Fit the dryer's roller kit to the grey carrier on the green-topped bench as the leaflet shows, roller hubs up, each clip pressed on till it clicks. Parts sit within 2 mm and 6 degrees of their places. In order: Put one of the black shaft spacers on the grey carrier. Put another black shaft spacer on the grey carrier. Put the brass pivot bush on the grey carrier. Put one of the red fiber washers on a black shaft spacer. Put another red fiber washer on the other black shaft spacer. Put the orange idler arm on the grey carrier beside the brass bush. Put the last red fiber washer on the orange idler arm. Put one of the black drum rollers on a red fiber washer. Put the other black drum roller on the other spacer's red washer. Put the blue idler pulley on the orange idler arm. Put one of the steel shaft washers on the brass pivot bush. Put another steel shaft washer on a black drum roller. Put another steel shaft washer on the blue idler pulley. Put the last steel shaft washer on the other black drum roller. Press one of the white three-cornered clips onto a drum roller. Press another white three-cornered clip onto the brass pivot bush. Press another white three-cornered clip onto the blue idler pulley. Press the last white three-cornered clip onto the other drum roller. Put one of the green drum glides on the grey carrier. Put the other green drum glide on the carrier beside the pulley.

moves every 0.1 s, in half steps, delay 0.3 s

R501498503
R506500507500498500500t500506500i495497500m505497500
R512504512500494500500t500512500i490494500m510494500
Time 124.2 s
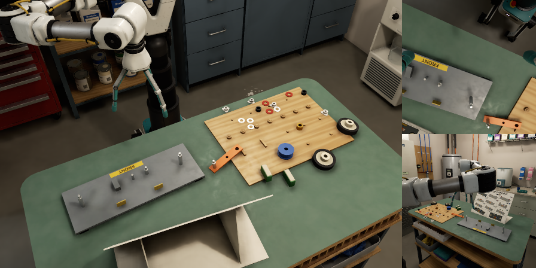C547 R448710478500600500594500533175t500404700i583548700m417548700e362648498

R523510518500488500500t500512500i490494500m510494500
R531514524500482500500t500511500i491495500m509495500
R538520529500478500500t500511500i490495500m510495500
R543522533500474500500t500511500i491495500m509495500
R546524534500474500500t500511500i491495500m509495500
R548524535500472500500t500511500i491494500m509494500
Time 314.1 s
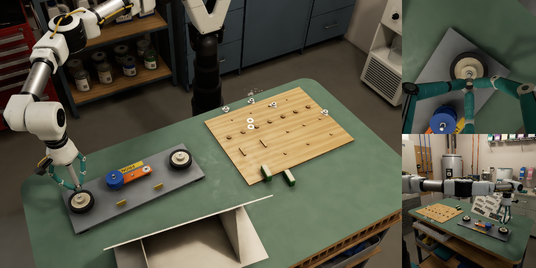C547 R399740417500600499445500583012t500489699i511507699m489507700e394663508

R502522501
R501520503
R500518504
R502516505
R503514504
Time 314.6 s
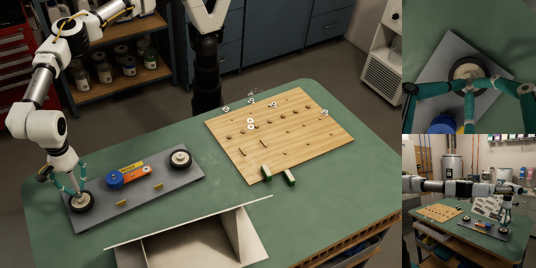C547 R398747415500600500445500583012t500489699i511507699m489507700e396665506

hold
hold
hold
hold
Rt500506497i492495496m508494496
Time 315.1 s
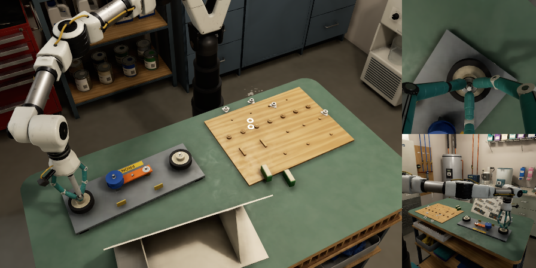C547 R398750416500600500445500583012t500489699i511507699m489507700e396666506

Rt500498500i499499499m501499499
Rt500493500i504502500m496501500
Rt500492501i505502500m495502500
Ri505503501
Rt500499500i502501500m498501500
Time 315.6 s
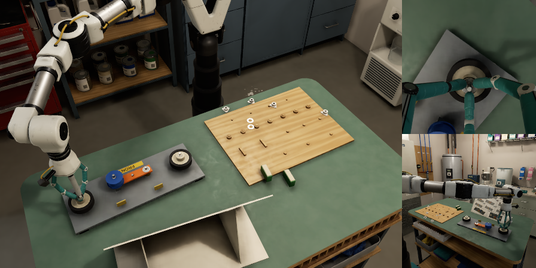C547 R398750416500600500445500583012t500489699i511507699m488507699e396666506

hold
hold
hold
hold
R502496505
R503494506
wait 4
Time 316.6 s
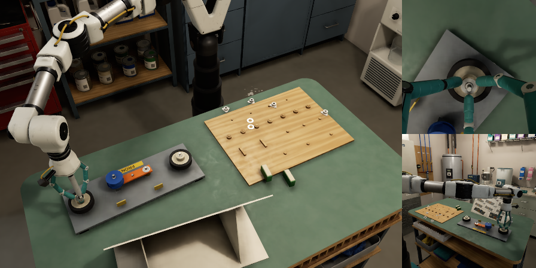C547 R398750416500600499445500583024t500482699i516509699m484509699e396666506

R505476507
R514456512500498500500
R539446529
R568450547500496500500
R593464566500494500500
R610474578501492498500
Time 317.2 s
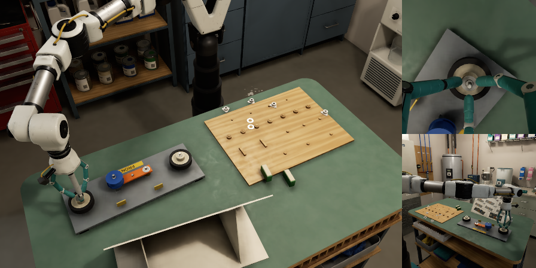C547 R399747416500600499444500583024t500482699i516509699m484509699e394665508

R619484585
R623490587503494499500
R625494588503494499500
R623496587501492498500
R623496587501492498500e497496501
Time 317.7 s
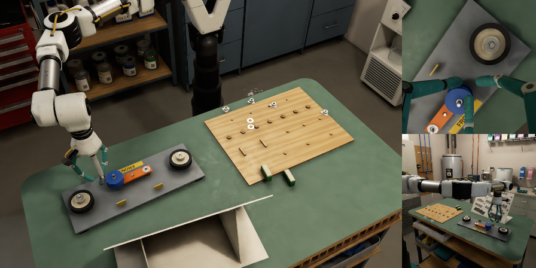C547 R416741427500600499441501581024t500482699i516509699m484509699e388663514

R623496587501492498500e507496492
R624496586e512496486
R624498586503494499500e518498480
R624498586503494499500
R624498586501492498500
